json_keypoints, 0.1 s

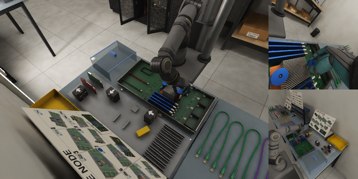R 386 192 73, 1 0 -100, -57 82 -1, 16, tips 13 25 104, 18 54 104, 3 54 104. Base. Camera 822 309 684, -42 -40 -81, -63 77 -5
{"arm": {"points": [385.5, 192.1, 193.3, 396.4, 177.0, 73.4, 375.9, 206.3, 73.2], "thumb": [13.1, 25.5, 103.7], "index": [18.0, 53.9, 104.4], "middle": [2.6, 53.7, 104.2]}, "base": [0.0, 0.0, 0.000]}

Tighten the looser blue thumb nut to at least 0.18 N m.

{"arm": {"points": [386.0, 193.3, 192.9, 390.6, 184.2, 72.9, 381.6, 203.0, 73.0], "thumb": [19.0, 67.8, 76.7], "index": [16.8, 24.8, 89.5], "middle": [4.3, 39.3, 98.1]}, "base": [0.0, 0.1, 0.000]}
